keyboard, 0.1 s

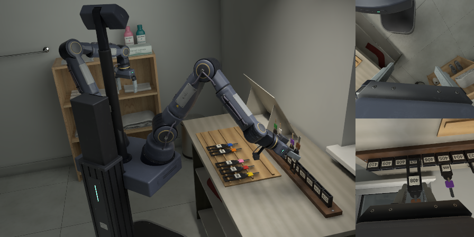R 424 791 1250, 77 61 16, -20 0 98, 39. L -346 683 1899, 0 100 0, -84 0 54, 110. Base. Camera 955, -3 43 90, 100 8 0

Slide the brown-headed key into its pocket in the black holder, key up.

R> d10 r1 s10 i1 l2 x39
